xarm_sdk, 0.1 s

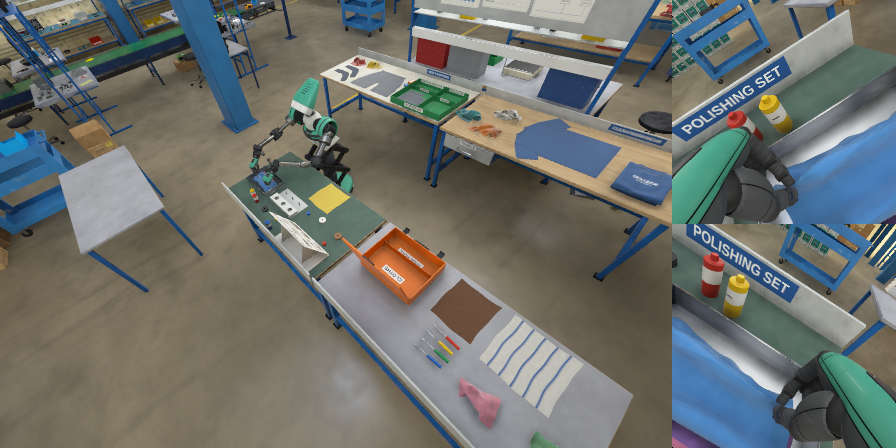R 682 -97 62, 2 18 -98, 100 7 3, 0, tips 15 46 123, 16 61 125, 7 45 63, -10 43 56, -22 42 51. L 694 102 63, 2 -18 -98, -100 7 -4, 0, tips 15 -39 125, 17 -53 126, 6 -45 63, -10 -43 56, -22 -42 51. Base. Camera 1298 1946 1656, -35 -53 -78, -74 66 -12
right.set_servo_cartesian([682.3, -96.5, 62.1, 178.2, -10.0, 94.3])
right.set_gripper_position(0)
right.move_thumb(15.3, 46.0, 123.2)
right.move_index(16.1, 60.7, 124.7)
right.move_middle(6.6, 45.0, 62.6)
right.move_ring(-10.4, 43.2, 55.6)
right.move_little(-21.8, 41.6, 50.6)
left.set_servo_cartesian([694.4, 101.7, 62.7, -177.9, -10.1, -94.7])
left.set_gripper_position(0)
left.move_thumb(15.0, -38.9, 124.8)
left.move_index(17.1, -53.3, 125.7)
left.move_middle(6.4, -44.7, 62.9)
left.move_ring(-10.4, -43.0, 55.5)
left.move_little(-22.1, -41.9, 50.7)
base.move(0.0, 0.0, 0.0)

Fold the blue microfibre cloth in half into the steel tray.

right.set_servo_cartesian([696.7, -96.6, 58.6, 178.0, -10.0, 94.3])
right.move_thumb(16.1, 51.6, 121.2)
right.move_index(17.0, 54.5, 122.8)
right.move_middle(6.6, 44.3, 62.9)
right.move_ring(-10.6, 43.6, 55.3)
right.move_little(-21.1, 40.8, 51.2)
left.set_servo_cartesian([709.8, 101.7, 58.2, -177.7, -10.0, -94.6])
left.move_thumb(15.6, -50.6, 120.8)
left.move_index(18.3, -44.2, 122.6)
left.move_middle(6.3, -44.8, 62.5)
left.move_ring(-10.5, -43.2, 55.1)
left.move_little(-21.6, -41.6, 51.2)
base.move(0.0, -0.1, 0.0)
